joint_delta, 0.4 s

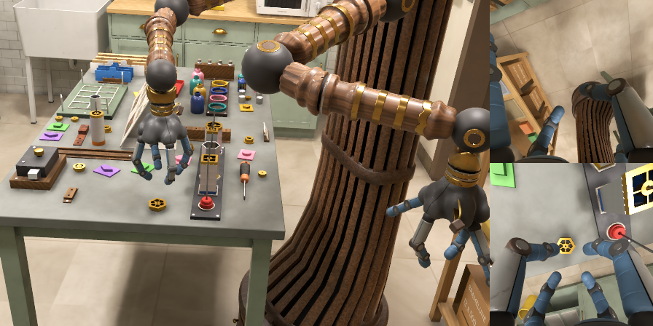R joints 10 72 -97 86 72 -82 -18, 631 115 121, -1 0 -100, -10 99 0, 62, tips 0 -41 178, 41 0 179, 0 41 179, -41 0 178. L joints 20 78 99 116 -75 -87 49, 208 738 208, 0 0 -100, 99 11 0, 45, tips 0 33 179, 145 0 158, 0 -32 179, -146 0 158. Torso joints 524. Base. Camera 928 1402 872, -34 -81 -48, -93 35 6

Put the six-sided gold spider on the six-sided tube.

R488462468428472559468501t500500500i500500500m500500500r500500501 L500500501500501500500501t500500500i499500501m500500500r500500500 B500500500
